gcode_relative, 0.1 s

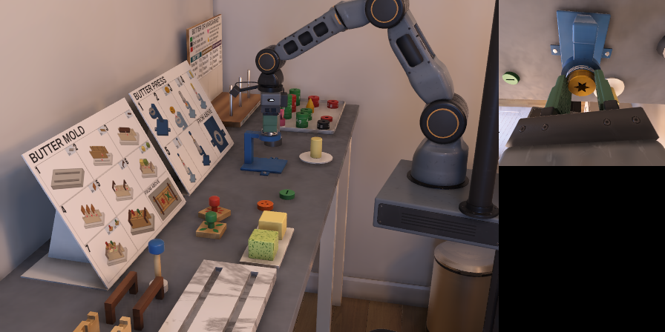R 528 31 1006, 1 0 -100, 42 -91 1, 38. Base. Camera -128 1602 1538, 39 -85 -36, -91 -42 0

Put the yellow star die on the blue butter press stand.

G91 G1 X0.4 Y0.2 Z-0.4 A0.0 B0.2 C0.0 S52.8
